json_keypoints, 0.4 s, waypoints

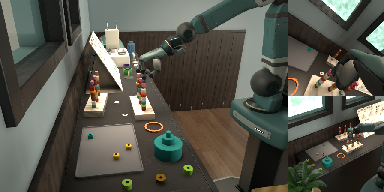R 536 -126 160, 22 2 -97, 90 -40 19, 0, tips 21 44 80, 18 47 124, 6 44 74. Base. Camera 802 690 454, -28 -88 -39, -95 31 0
{"arm": {"points": [509.3, -128.9, 277.0, 527.0, -121.9, 158.1, 544.9, -129.9, 162.0], "thumb": [21.1, 44.0, 80.5], "index": [17.5, 46.5, 124.0], "middle": [6.1, 43.8, 74.4]}, "base": [0.0, 0.0, 0.000]}

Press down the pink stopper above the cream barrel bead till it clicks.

{"arm": {"points": [510.9, -129.2, 272.3, 526.2, -121.8, 153.1, 544.2, -129.7, 156.6], "thumb": [21.7, 45.0, 81.2], "index": [17.4, 47.4, 124.3], "middle": [6.1, 43.8, 74.3]}}
